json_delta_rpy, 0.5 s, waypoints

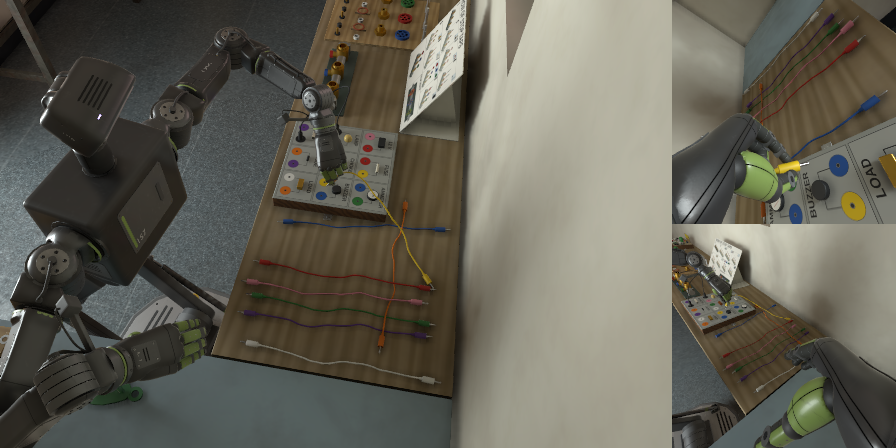R 322 -279 378, -31 38 -87, 77 64 1, 96, tips 15 -12 123, 21 106 124, 4 106 125, -13 107 122, -28 104 102. L 402 369 124, 23 9 -97, -40 92 -1, 2, tips 16 -36 124, 16 -60 125, 7 -45 63, -10 -43 57, -22 -41 52. Base. Camera 713 -546 1247, -18 56 -81, 94 34 2

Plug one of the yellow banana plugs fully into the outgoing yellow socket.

{"right": {"position": {"x": -0.1, "y": 0.1, "z": 0.0}, "thumb": {"thumb_x": 0.0, "thumb_y": 0.1, "thumb_z": 0.0}}, "left": {"position": {"x": 36.2, "y": 81.8, "z": -8.7}, "rotation": {"roll": 8.1, "pitch": -19.7, "yaw": 3.3}, "grip": 0.00, "thumb": {"thumb_x": 0.9, "thumb_y": -6.6, "thumb_z": -2.1}, "index": {"index_x": 0.9, "index_y": 6.9, "index_z": -1.8}, "middle": {"middle_x": -0.1, "middle_y": 0.5, "middle_z": 0.3}, "ring": {"ring_x": -0.1, "ring_y": 0.2, "ring_z": 0.3}, "little": {"little_x": 0.3, "little_y": -0.1, "little_z": 0.2}}, "base": {"forward": 0.0, "left": 0.1, "turn_left": 0.0}}
